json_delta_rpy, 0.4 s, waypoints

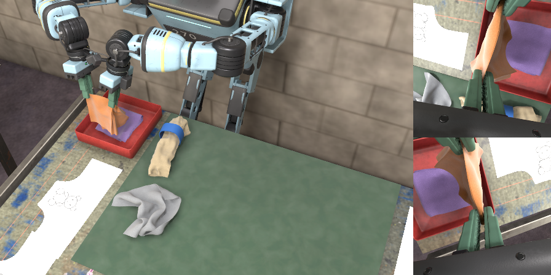R 542 -170 1046, 25 18 -95, 97 -2 25, 8. L 543 -75 1043, 26 -16 -95, -97 0 -26, 4. Base. Camera 1406 713 2158, -58 -31 -75, -44 90 -3

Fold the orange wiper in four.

{"right": {"position": {"x": 3.6, "y": -1.3, "z": -24.5}, "rotation": {"roll": -1.3, "pitch": -10.2, "yaw": -0.5}, "grip": 0.04}, "left": {"position": {"x": 2.9, "y": -1.2, "z": -23.4}, "rotation": {"roll": 1.2, "pitch": -9.8, "yaw": 0.0}, "grip": 0.00}, "base": {"forward": 0.0, "left": 0.1, "turn_left": 0.0}}
